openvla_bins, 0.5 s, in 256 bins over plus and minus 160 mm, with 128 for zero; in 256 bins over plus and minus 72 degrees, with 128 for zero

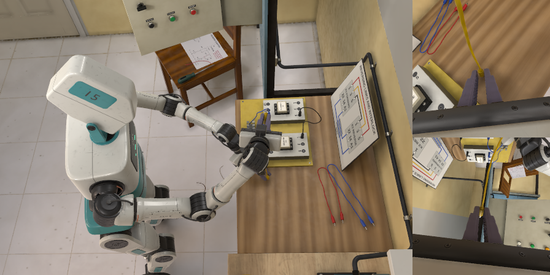R 202 -66 1528, 22 -51 83, -98 -11 19, 10. L 247 157 1854, 64 68 37, -68 72 -14, 16. Base. Camera 1708, -11 -53 -84

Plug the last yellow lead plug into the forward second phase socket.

131 130 130 126 132 121 1 128 124 123 128 128 128 1 128 128 128
